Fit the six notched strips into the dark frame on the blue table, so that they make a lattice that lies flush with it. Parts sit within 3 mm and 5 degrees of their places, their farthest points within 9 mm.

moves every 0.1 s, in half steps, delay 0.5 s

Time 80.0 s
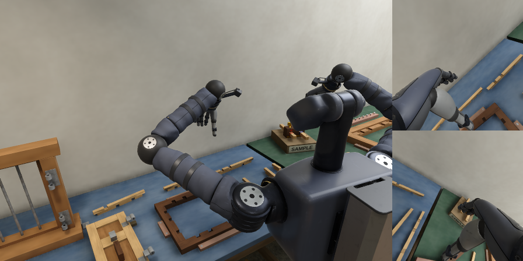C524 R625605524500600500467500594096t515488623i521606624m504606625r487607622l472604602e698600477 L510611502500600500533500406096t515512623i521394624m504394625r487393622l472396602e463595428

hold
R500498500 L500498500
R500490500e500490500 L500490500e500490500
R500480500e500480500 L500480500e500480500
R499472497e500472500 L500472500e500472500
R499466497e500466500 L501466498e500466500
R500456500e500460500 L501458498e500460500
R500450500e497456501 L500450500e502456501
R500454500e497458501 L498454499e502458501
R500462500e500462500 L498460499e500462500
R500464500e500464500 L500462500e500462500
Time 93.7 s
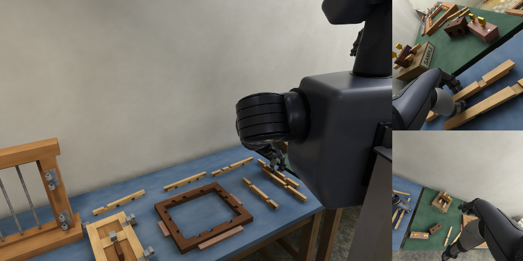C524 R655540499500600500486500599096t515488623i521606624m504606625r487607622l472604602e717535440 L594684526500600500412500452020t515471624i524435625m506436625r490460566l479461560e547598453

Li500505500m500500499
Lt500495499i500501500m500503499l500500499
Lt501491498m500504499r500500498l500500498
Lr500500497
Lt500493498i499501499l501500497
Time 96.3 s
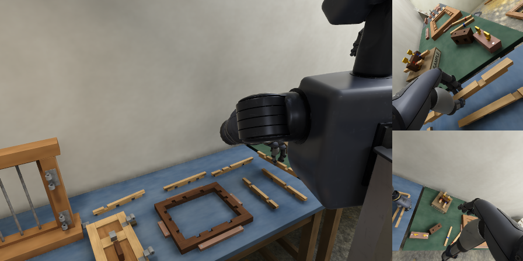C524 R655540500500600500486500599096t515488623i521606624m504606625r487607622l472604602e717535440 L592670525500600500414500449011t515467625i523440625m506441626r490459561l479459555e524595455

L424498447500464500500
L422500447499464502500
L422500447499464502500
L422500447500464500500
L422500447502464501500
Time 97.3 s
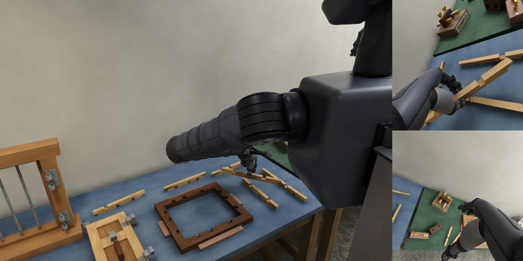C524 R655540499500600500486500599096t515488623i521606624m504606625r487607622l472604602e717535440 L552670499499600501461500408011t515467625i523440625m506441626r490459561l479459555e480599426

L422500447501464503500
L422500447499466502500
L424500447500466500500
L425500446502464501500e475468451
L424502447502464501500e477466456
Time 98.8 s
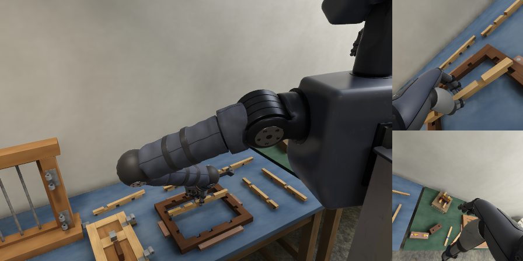C524 R655540499500600500487500599096t515488623i521606624m504606625r487607622l472604602e717535440 L497676462497600502545503411011t515467625i523440625m506441626r490459561l479459555e460587390

L502506496502500501500
hold
hold
hold
L500500500
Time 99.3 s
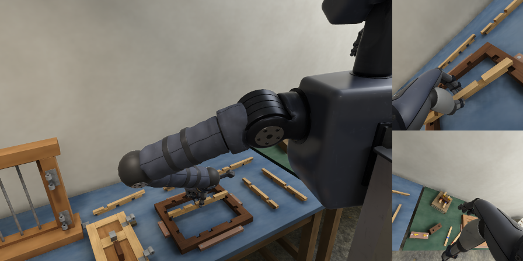C524 R655540499500600500487500599096t515488623i521606624m504606625r487607622l472604602e717535440 L497676462496600503545504411011t515467625i523440625m506441626r490459561l479459555e460588390

L500504500
L500512500
L500518500
L500520500
L501520498
L501520498
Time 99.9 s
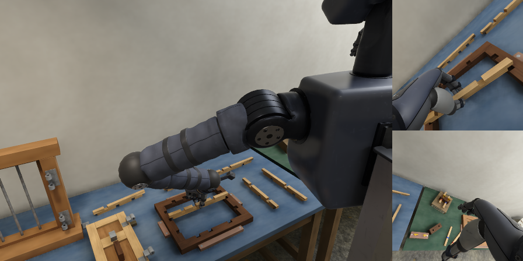C524 R655540499500600500486500599096t515488623i521606624m504606625r487607622l472604602e717535440 L497677462496600503545505411011t515467625i523440625m506441626r490459561l479459555e460589389

L501518498
L501512498
hold
hold
hold
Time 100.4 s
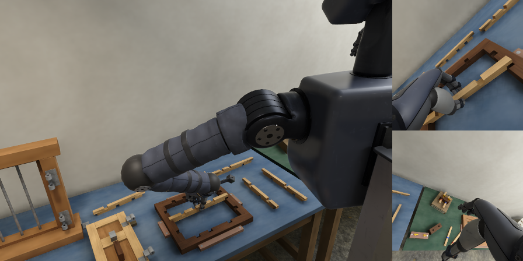C524 R655540499500600500486500599096t515488623i521606624m504606625r487607622l472604602e717535440 L497682462495600504545505411011t515466625i523440625m506441626r490459561l479459555e462591390

L503508497499502497500
L504510495501504498500
L502510496500502500500
L499510497
hold
L501508498
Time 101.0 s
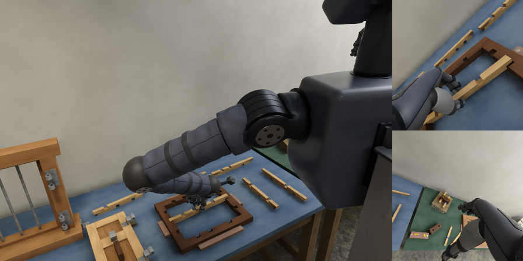C524 R655540499500600500486500599096t515488623i521606624m504606625r487607622l472604602e717535440 L497683462496600504544505411011t515466625i523440625m506441626r490459561l479459555e462592390

hold
hold
L500510494498502499500
L501510492498504499500
L502510496498502499500
L501508503498498499500t501496499m500505498
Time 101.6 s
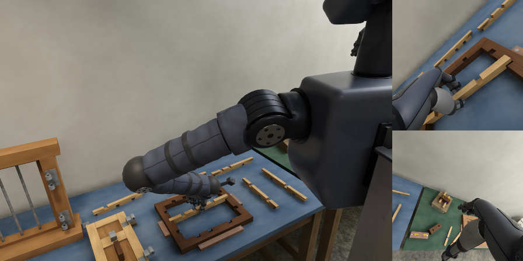C524 R655540499500600500487500599096t515488623i521606624m504606625r487607622l472604602e717535440 L497683462495600504544506410010t515466624i523440625m506441626r490459561l479459555e462592390

L499504502
L501502498
hold
hold
Lt500496499i500501500m500503499
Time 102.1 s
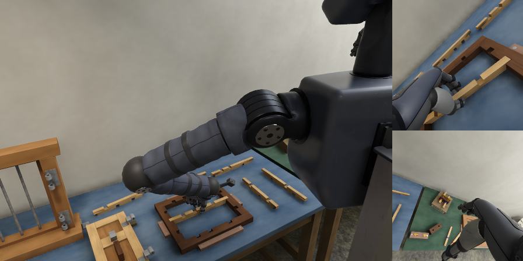C524 R655540499500600500486500599096t515488623i521606624m504606625r487607622l472604602e717535440 L497684461496600503543505410011t515466625i523440626m506441626r490459561l479459555e462592390

Lt500499500m500501500
Lt500501500i500499500m500499500
Lt500502500i500498500m500498500
Lt500504500i500496500m500497500
Lt500505500i500496500m500496500
Lt500503500
Lm500497500r500500502l500501501
Ll500500502
Ll500500502
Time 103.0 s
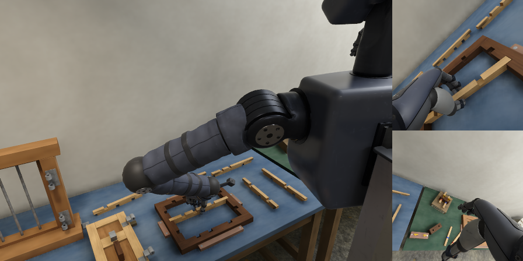C524 R655540499500600500486500599096t515488623i521606624m504606625r487607622l472604602e717535440 L497684461496600503543504410015t515469625i523438626m507439626r490459561l479459555e462592390

L500498500r500500502l500500502
L500484500r500500502
L500466500t500503500i500497500m499497500l500500501
L500446500502502501500t500504500i500496500m499495500r500500502l500500501
L506434502502504501500
L522444509500516500500r500501501l500501501
L542464519499528502500e494486515
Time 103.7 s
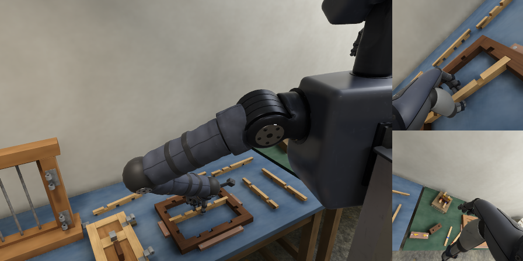C524 R655540499500600500487500599096t515488623i521606624m504606625r487607622l472604602e717535440 L498684461496600503543504410022t515472625i523435626m507435626r490459564l479460557e462591389

L550482525501534503500
L554496526501536503500
L553502524501536503500
L553500524503536503500
L554500522503536503500
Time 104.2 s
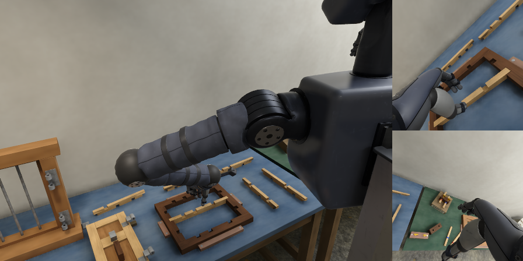C524 R655540499500600500486500599096t515488623i521606624m504606625r487607622l472604602e717535440 L501670463496600504535506407030t515476625i523431626m506430626r490460566l478461559e459585390

L553500524501536503500
L552500526500536504500
L552502526500536504500
L553502524501536503500
L553500524503536503500e513504542
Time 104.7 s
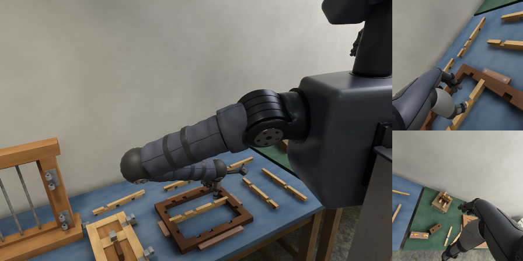C524 R655540499500600500486500599096t515488623i521606624m504606625r487607622l472604602e717535440 L516668469494600507502508400030t515476625i523431626m506430626r490460566l478461559e461589395

L553500524502536505500
L553500524500536504500
L553500524500536504500
L553500524500536506500
L553500524500536506500
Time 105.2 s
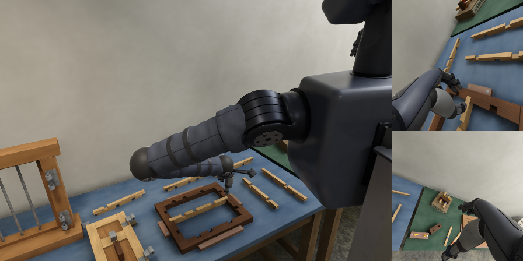C524 R655540499500600500487500599096t515488623i521606624m504606625r487607622l472604602e717535440 L530669476493599510467508406030t515476625i523431626m506430626r490460566l478461559e465592405

L552500526500534504500
L553500524500534506500
L553500524501536507500
L551500523501534507500e535472568
L546504521500530504500e536472565
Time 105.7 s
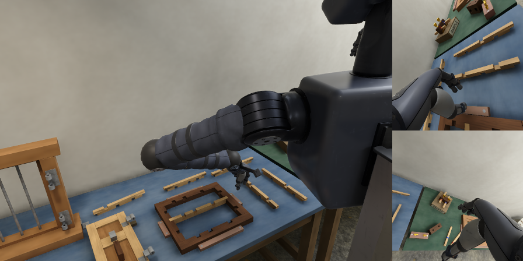C524 R655540499500600500487500599096t515488623i521606624m504606625r487607622l472604602e717535440 L545669483492599514437505423030t515476625i523431626m506430626r490460566l478461559e471592420

L531514515498520504500e527488539
L515524506499512502500e520502519
L506516500
hold
hold
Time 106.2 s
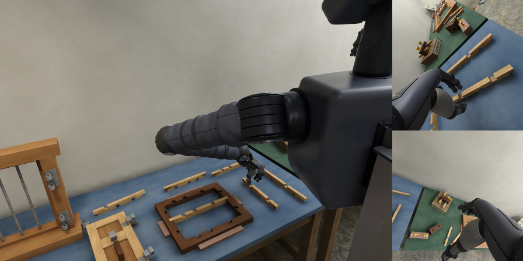C524 R655540499500600500487500599096t515488623i521606624m504606625r487607622l472604602e717535440 L560669489491598517415501447030t515476625i523431626m506430626r490460566l478461559e480586437

hold
L500512500
L500526500
L500538500
L500544500
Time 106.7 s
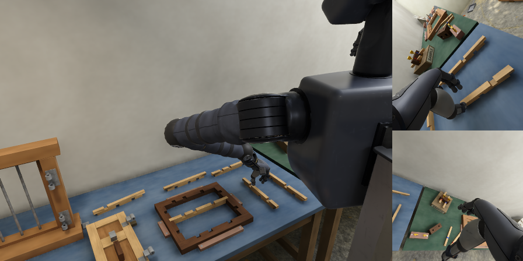C524 R655540499500600500486500599096t515488623i521606624m504606625r487607622l472604602e717535440 L563673491491598518411500454030t515476625i523431626m506430626r490460566l478461559e483587440

L501538498
L501526498
L500514500
hold
hold
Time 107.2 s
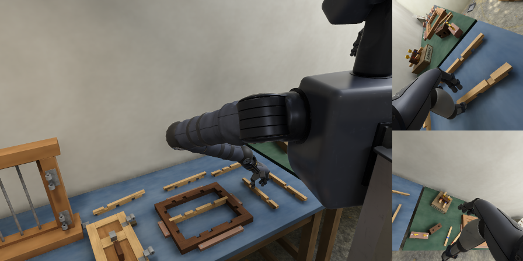C524 R655540499500600500487500599096t515488623i521606624m504606625r487607622l472604602e717535440 L563679491491598517411500454030t515476625i523431626m506430626r490460566l478461559e486591439

Lt500495500i500505500m500505500
Lt500494500i500506500m500506500
Lt500494500i500506500m500506500
Lt500495500i500507500m500506500
Lt500495500i500506500m500506500
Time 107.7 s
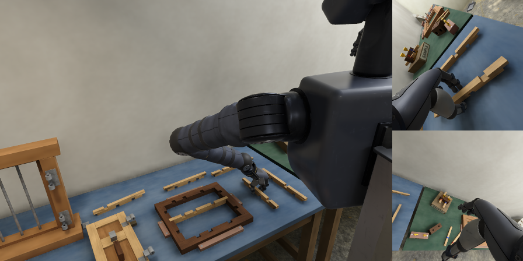C524 R655540499500600500487500599096t515488623i521606624m504606625r487607622l472604602e717535440 L563684490491598518411500454030t515476625i523431626m506430626r490460566l478461559e487593439

Lt500495500i500507500m500506500
Lt500500499i500503499m500506499
Lt500497499i500503499m500502499
Lt500493498i500503499m500502499r500500498l501500499
Lm500501499r500500497l501500498
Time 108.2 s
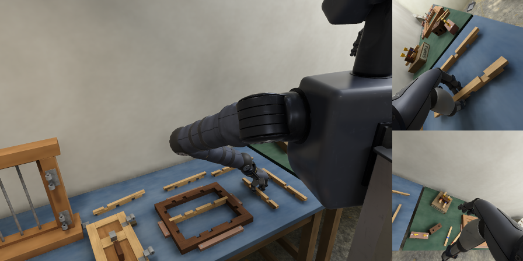C524 R655540499500600500486500599096t515488623i521606624m504606625r487607622l472604602e717535440 L563684490491598518411500454014t515468625i524440626m506439626r490460566l478461559e487593439

Ll501500497
Li499503499r500500497
hold
L500498500r500499498l500499499
L500486500
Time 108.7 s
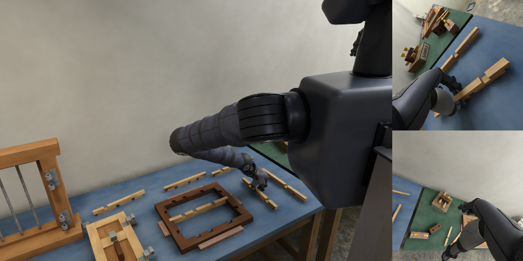C524 R655540499500600500486500599096t515488623i521606624m504606625r487607622l472604602e717535440 L563684490491598518411500454011t515468625i524442626m506441626r490460564l479461558e487593439

L500472500
L500454500
L500444500
L500450500
L500464500
L500482500
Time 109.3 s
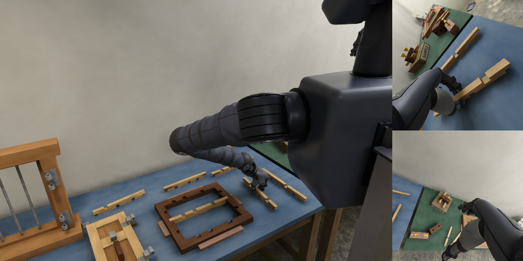C524 R655540499500600500486500599096t515488623i521606624m504606625r487607622l472604602e717535440 L563682490491598518411500454011t515468625i524442626m506441626r490459561l479460555e486592439

Lt502494499l500500499
hold
hold
L498500499500494500500
L498500499501488498500
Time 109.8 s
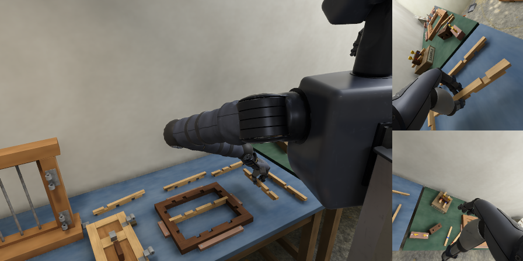C524 R655540499500600500486500599096t515488623i521606624m504606625r487607622l472604602e717535440 L563670490491598518411500454011t515468625i524442626m506441626r490459561l479460555e482586439

L497500497502480496500
L495500496502472494500
L493500495502466494500
L493500497503464493500e498534469
L493498497503464493500e500532470
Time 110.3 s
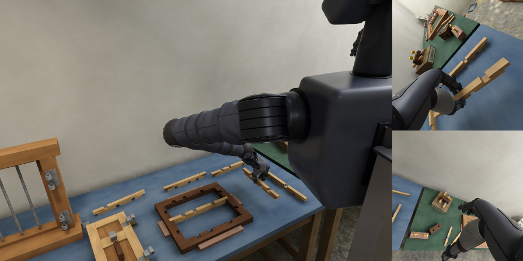C524 R655540499500600500486500599096t515488623i521606624m504606625r487607622l472604602e717535440 L563670490491598517413500452011t516467625i524442626m506441626r490459561l479460555e482588438

L491498496500466494500
L488500493500464494500
L486500492500464494500
L482500491500464494500
L480500490500466494500
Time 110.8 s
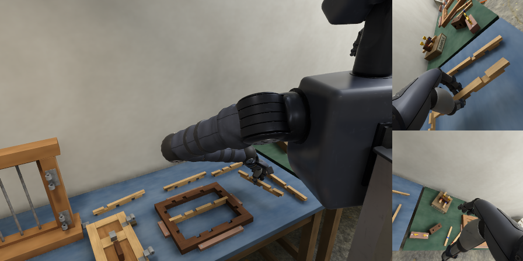C524 R655540499500600500487500599096t515488623i521606624m504606625r487607622l472604602e717535440 L561670490492598517430506429011t516467625i524442626m506441626r490459561l479460555e481598429

L481500488499466493500
L481500488498464495500
L479500487498464495500
L477500486498466495500e502512484
L476500486498466495500e502510486
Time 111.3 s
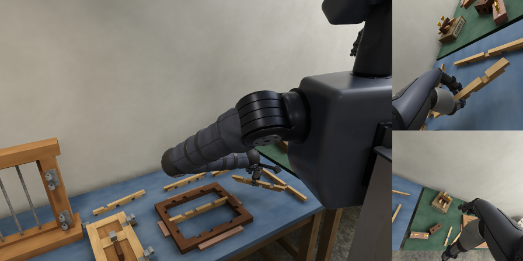C524 R655540499500600500486500599096t515488623i521606624m504606625r487607622l472604602e717535440 L557670488493599514459510409011t516467625i524442626m506441626r490459561l479460555e481605420

L476500486498464495500e504512484
L474500485496464494500
L473500487495464496500
L474500485495464496500
L474500485495466496500
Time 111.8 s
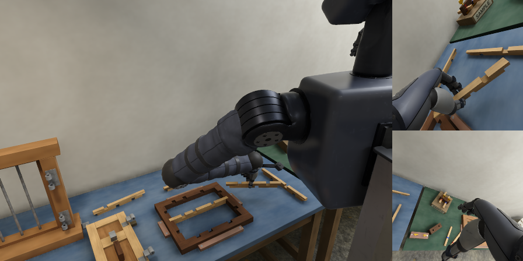C524 R655540499500600500486500599096t515488623i521606624m504606625r487607622l472604602e717535440 L551670484495599510491509401011t516467625i524442626m506441626r490459561l479460555e482610415

L472500484495466496500
L470500483494464498500t500494498
L470500483494464498500e504506495
L472500484494464498500
L472500484494466498500
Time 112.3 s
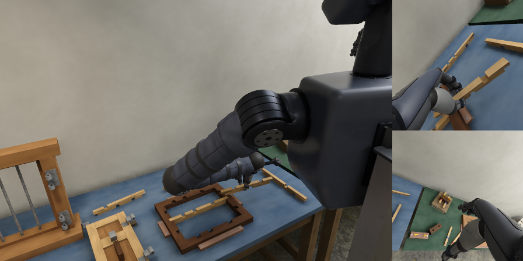C524 R655540499500600500486500599096t515488623i521606624m504606625r487607622l472604602e717535440 L544670480498600505526505404011t516467625i524442626m506441626r490459561l479460555e483613410

L472500484494466498500
L471498486494464500500
L472500484492464499500
L474500485494464500500
L474500485494464500500e506506500
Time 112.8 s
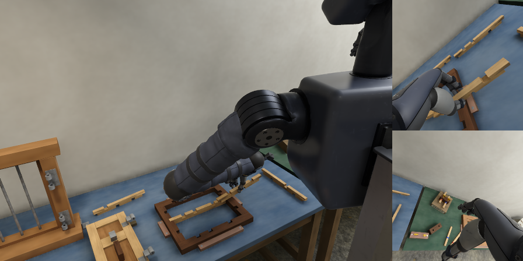C524 R655540499500600500487500599096t515488623i521606624m504606625r487607622l472604602e717535440 L536670476500600499557500418011t515467625i524442626m506441626r490459561l479460555e485615407

L474500485494466500500
L475498488493466501500
L477500486493464501500
L477500488493464501500
L479500489493466501500e509504504
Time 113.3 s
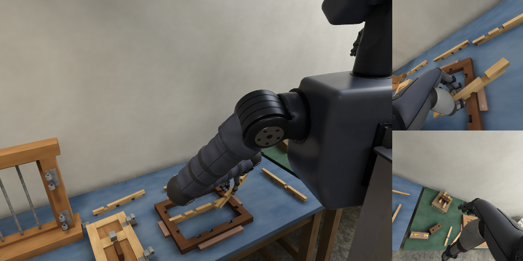C524 R655540499500600500486500599096t515488623i521606624m504606625r487607622l472604602e716535440 L528670471503600494581495442011t515467625i524442626m506441626r490459561l479460555e487617406

L480500490495466502500e490484524
L482500491495464502500e462450556
L480498490494464504500e459438563
L480498492494464504500e472446551
L486500492495464502500e483460541
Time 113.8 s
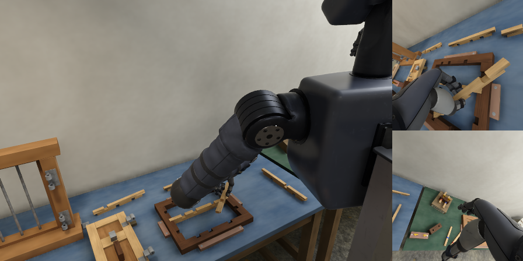C524 R655540499500600500486500599096t515488623i521606624m504606625r487607622l472604602e716535440 L522670468505599489596492473011t515467625i524442626m506441626r490459561l479460555e490619406

L490500494494464504500e491468537
L490498494494464504500e495474533
L493498497494464504500e499478528
L494500498496466505500e504484523
L496506498496468505500
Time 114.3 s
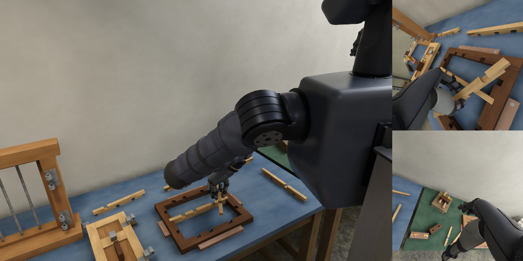C524 R655540500500600500486500599096t515488623i521606624m504606625r487607622l472604602e717535440 L517670465506599487600495507011t515467625i524442626m506441626r490459561l479460555e482607420

L497516497497470503500e510504508
L497526497497480501500e510506506
L498532499499492502500e510508502
L500522500
L500506500500500500500
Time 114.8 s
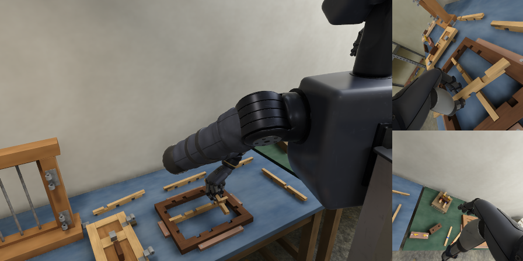C524 R655540499500600500486500599096t515488623i521606624m504606625r487607622l472604602e717535440 L515670464507599485592500540011t515467625i524442626m506441626r490459561l479460555e483602426

hold
hold
L500504496502502501500
L500508494502504501500
hold
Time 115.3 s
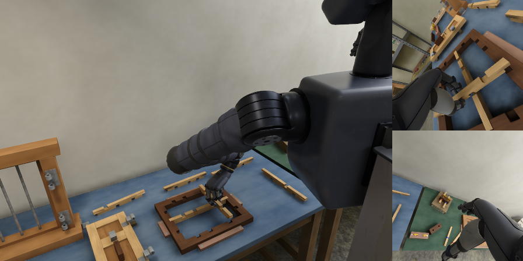C524 R655540499500600500486500599096t515488623i521606624m504606625r487607622l472604602e717535440 L514676464507598484586502551011t515467625i524442626m506441626r490459561l479460555e485604427

Li499504498
hold
hold
L500510500499500502500
L500520500
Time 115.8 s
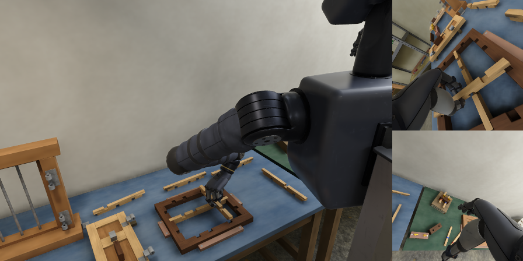C524 R655540499500600500486500599096t515488623i521606624m504606625r487607622l472604602e717535440 L514677463507599484587502549011t515467625i524442626m506441626r490459561l479460555e485604427

L501524498
L500520500
L500520500
L500520500
hold
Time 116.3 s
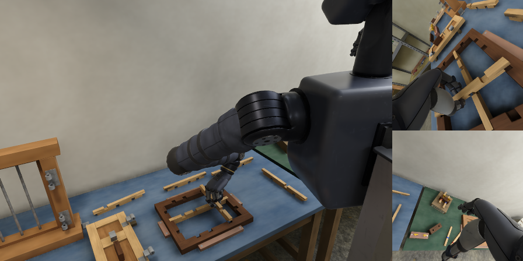C524 R655540499500600500487500599096t515488623i521606624m504606625r487607622l472604602e717535440 L514679463506599484587503549011t515467625i524442625m506441626r490459561l479460555e486605427

hold
L501510498t503495499
hold
hold
L501510498
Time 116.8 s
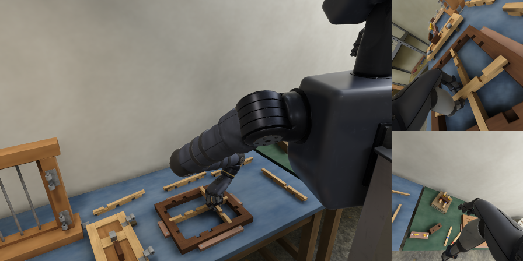C524 R655540499500600500486500599096t515488623i521606624m504606625r487607622l472604602e717535440 L514682463505599484587503549010t515467624i524442625m506441625r490459561l479460555e487606427

L503510499
L501510498
L498510499
hold
L499510497500500500500
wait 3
L503508499
L505510498
L501510498
